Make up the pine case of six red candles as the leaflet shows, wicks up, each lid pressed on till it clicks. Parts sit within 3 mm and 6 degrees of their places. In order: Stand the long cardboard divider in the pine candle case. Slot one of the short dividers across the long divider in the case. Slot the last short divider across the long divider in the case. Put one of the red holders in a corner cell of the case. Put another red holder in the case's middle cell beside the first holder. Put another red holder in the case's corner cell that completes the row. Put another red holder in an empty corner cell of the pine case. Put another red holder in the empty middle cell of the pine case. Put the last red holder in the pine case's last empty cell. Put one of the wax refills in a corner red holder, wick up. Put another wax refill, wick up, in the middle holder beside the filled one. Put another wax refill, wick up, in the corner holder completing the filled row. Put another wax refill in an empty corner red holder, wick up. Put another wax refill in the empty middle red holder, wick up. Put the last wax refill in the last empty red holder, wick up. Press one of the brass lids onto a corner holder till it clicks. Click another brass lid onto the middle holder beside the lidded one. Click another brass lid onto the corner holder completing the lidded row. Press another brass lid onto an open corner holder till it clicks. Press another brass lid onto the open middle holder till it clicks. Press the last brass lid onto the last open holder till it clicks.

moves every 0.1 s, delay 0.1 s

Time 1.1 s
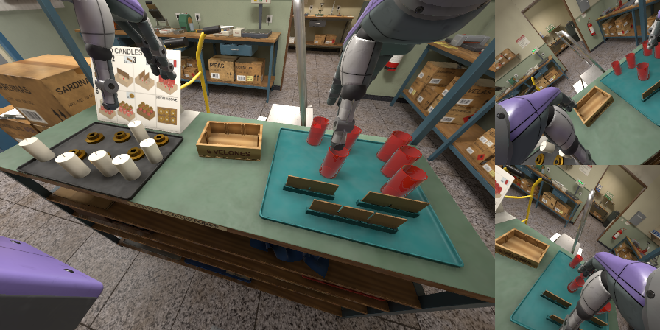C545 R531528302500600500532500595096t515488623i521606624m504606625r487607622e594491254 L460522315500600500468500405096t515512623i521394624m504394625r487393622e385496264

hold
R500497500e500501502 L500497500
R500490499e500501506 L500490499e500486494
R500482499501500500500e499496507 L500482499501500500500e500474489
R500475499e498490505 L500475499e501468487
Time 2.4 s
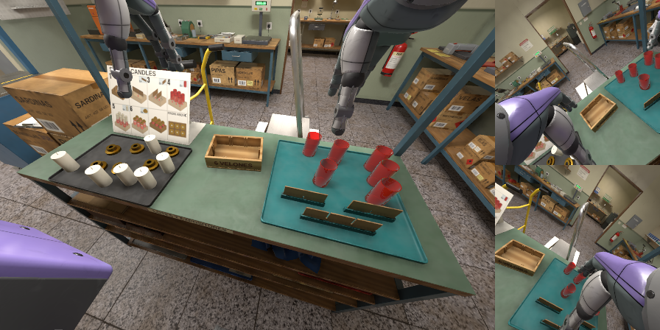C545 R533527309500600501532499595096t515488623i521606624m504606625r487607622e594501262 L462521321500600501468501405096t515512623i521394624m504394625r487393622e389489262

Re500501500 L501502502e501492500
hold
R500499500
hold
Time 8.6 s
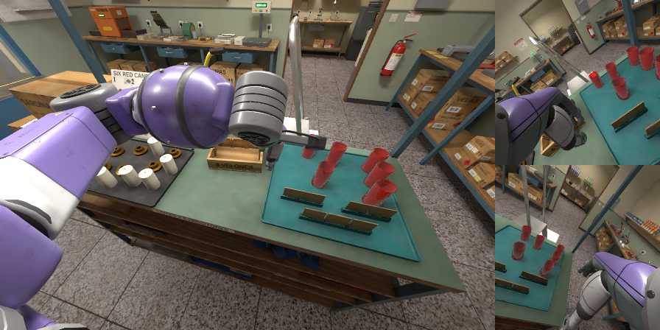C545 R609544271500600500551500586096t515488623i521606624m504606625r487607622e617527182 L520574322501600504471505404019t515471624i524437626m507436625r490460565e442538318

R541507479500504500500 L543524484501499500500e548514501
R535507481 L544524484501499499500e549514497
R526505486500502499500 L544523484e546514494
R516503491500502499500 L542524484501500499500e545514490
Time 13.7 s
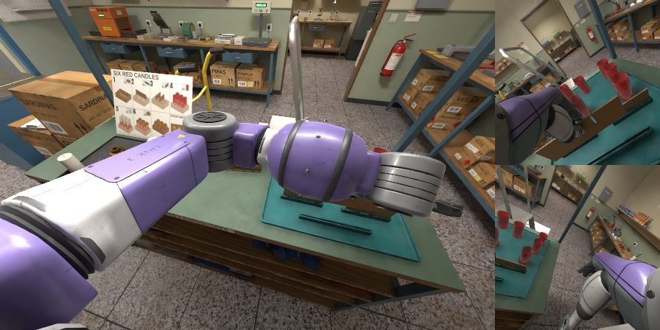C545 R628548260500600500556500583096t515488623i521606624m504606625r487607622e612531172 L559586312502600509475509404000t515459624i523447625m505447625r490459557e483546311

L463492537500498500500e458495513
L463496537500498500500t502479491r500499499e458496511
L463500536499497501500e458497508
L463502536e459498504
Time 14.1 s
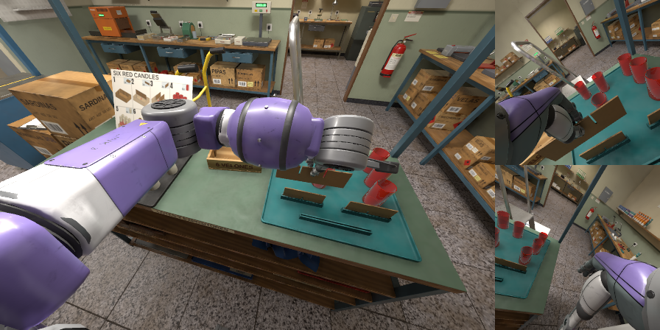C545 R628548260500600500556500583096t515488623i521606624m504606625r487607622e612531171 L543583328502600509478509403000t515459624i523447625m505447625r490458556e465542317

L463502536500498500500e459499501
L463505536500497500500
L463506537501497500500
L464506536501498500500
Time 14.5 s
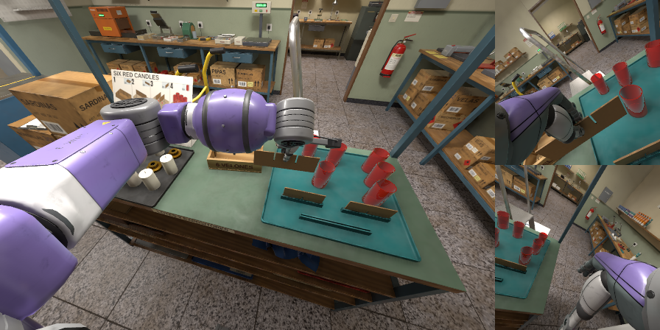C545 R629548260500600500556500583096t515488623i521606624m504606625r487607622e612531171 L527585344501600508482508402000t515459624i523447625m505447625r490457556e448543318

L464506535500498500500
L463507536500498500500
L464507536500498500500
L464507536500497500500
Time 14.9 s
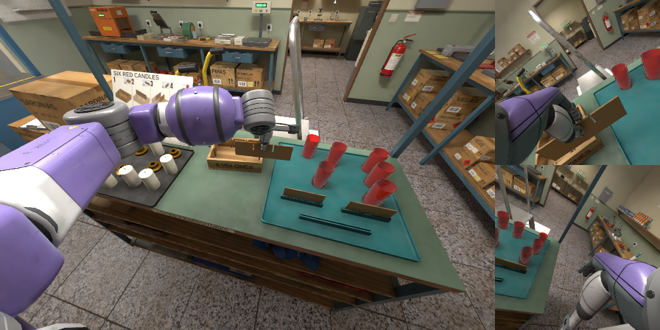C545 R628548260500600500556500583096t515488623i521606624m504606625r487607622e612531171 L511587359501600508484508402000t515459624i523447625m505447625r490457556e434543315

L464507536
L465506534501498500500
L467506532501498500500e486497495
L474507526500498499500e490497497
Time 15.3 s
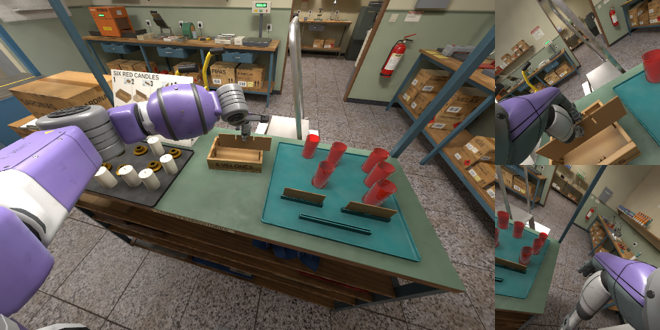C545 R628548260500600500556500583096t515488623i521606624m504606625r487607622e612531171 L494591376500600509488508401000t515459624i523447625m505447625r490457556e424543312

L482508518
L490507509501499500500
L496503504
hold
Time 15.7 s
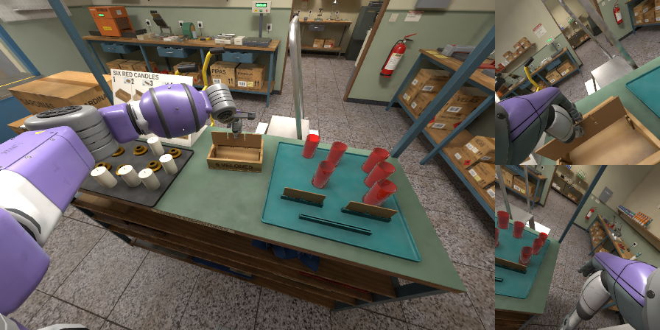C545 R628548260500600500556500583096t515488623i521606624m504606625r487607622e612531171 L489593381501600509489509401000t515459624i523447625m505447625r490457556e422543311

hold
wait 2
L500502500501500500500
L500503499501501501500
L500504499501501501500
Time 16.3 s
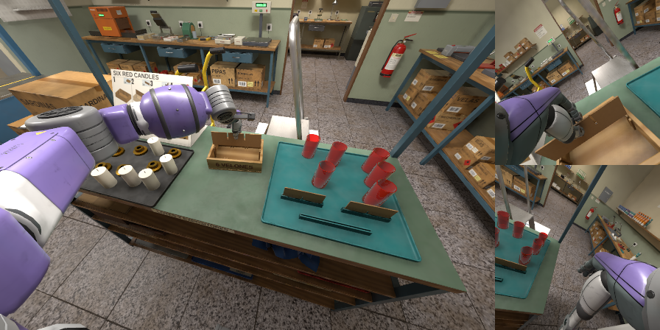C545 R628548260500600500556500583096t515488623i521606624m504606625r487607622e612531171 L489594382501600510489510401000t515459624i523447625m505447625r490457556e422544311

L500505500501500501500
L500507500
L500507500500500501500
L500507500
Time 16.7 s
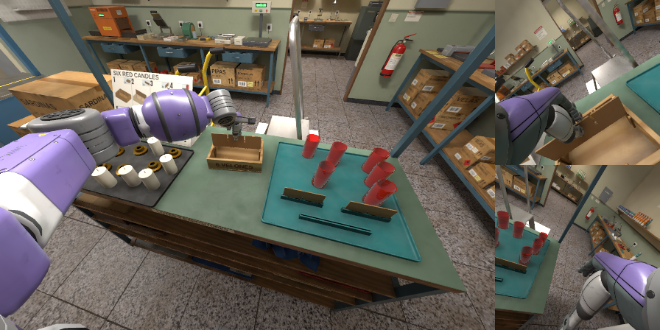C545 R628548260500600500556500583096t515488623i521606624m504606625r487607622e612531171 L489596381499599511489511401000t515459624i523447625m505447625r490457556e422545311

L500507500
L501505500
L501503500500500499500
L500503500
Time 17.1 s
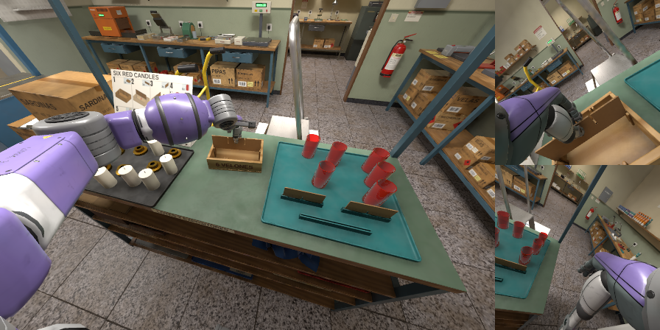C545 R628548260500600500556500583096t515488623i521606624m504606625r487607622e612531171 L489598381499599511489511401000t515459624i523447625m505447625r490457556e423546311

L499504500500500498500
L499504500
L499504500
L500503500
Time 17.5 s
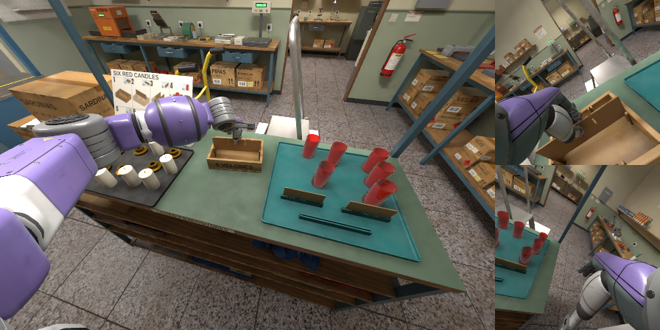C545 R628548260500600500556500583096t515488623i521606624m504606625r487607622e612531171 L489600381501599511489511401000t515459624i523447625m505447625r490457556e422547310

L500502500
hold
hold
hold
L499507499500500499500t502480492
